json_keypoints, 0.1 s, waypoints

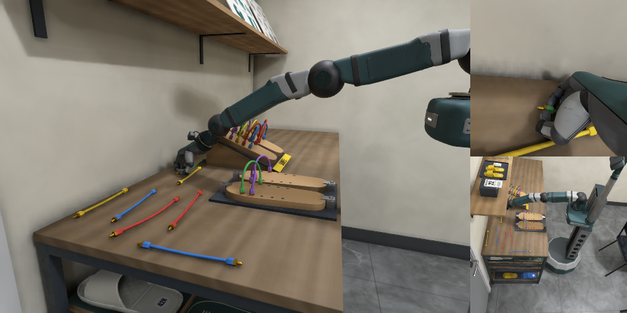R 861 92 -4, 15 35 -92, 93 -38 1, 3, tips 19 33 106, 19 58 107, 6 44 69. Base. Camera 219 822 307, 48 -84 -25, -87 -50 1
{"arm": {"points": [842.1, 50.0, 106.4, 850.2, 96.3, -4.6, 871.1, 87.7, -4.3], "thumb": [19.0, 33.2, 105.9], "index": [18.9, 58.0, 107.0], "middle": [6.3, 43.6, 69.1]}, "base": [0.0, 0.0, 0.000]}

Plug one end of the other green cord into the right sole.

{"arm": {"points": [842.1, 50.2, 114.0, 851.3, 95.9, 2.9, 870.0, 88.2, 3.2], "thumb": [18.6, 37.2, 103.8], "index": [19.6, 52.6, 104.9], "middle": [6.3, 43.6, 65.6]}, "base": [0.1, 0.0, 0.000]}
